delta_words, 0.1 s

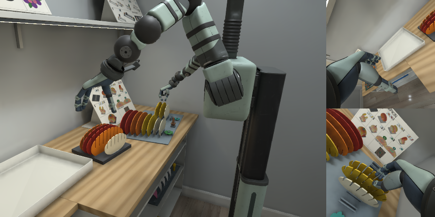R 24 457 1594, -5 98 -18, -97 0 25, 12, tips 12 27 105, 19 52 105, 5 51 105, -8 34 55. L -184 221 647, 0 100 0, 98 0 -18, 81, tips 13 10 103, 18 -89 104, 3 -89 105, -11 -90 102. Base. Camera 607, 1 31 95, 100 -4 0

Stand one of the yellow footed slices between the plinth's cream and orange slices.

R left 1 down 14 away 1 tipaway 0 close 1t500499500i500499500m500500500r500499499 L near 1 tipaway 0 B500500500
